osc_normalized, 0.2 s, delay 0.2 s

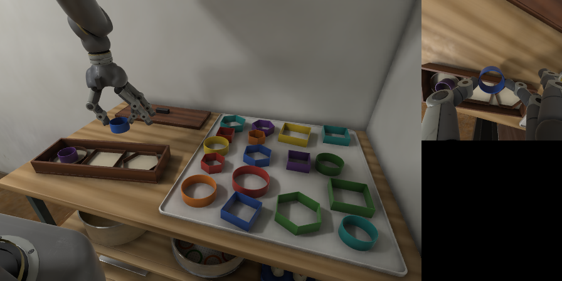R 607 185 117, 1 -2 -100, 28 -96 2, 55, tips 0 -40 176, 30 103 172, 0 38 178, -30 103 172. Base. Camera 15 -272 458, 82 21 -53, 24 -97 -2

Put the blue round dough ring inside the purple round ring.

[-0.191, 0.226, -0.002, 0.011, -0.010, 0.235, 0.47, 0.000, 0.000, 0.000, 0.000, 0.000, 0.000, 0.000, 0.000, 0.000, 0.000, 0.000, 0.000, 0.000, 0.000, 0.000]
